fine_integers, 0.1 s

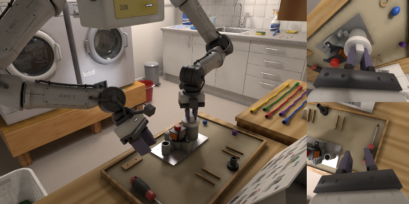R 348 -223 163, 55 25 -80, 42 -91 1, 34. L 291 72 120, 1 0 -100, 67 75 1, 17. Base. Camera 761 -579 570, -65 62 -43, 70 71 -4
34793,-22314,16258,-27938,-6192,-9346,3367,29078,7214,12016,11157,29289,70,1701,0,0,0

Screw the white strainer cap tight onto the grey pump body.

34806,-22306,16263,-27937,-6191,-9347,3367,29079,7221,11914,17794,25792,37,0,-1,7,2
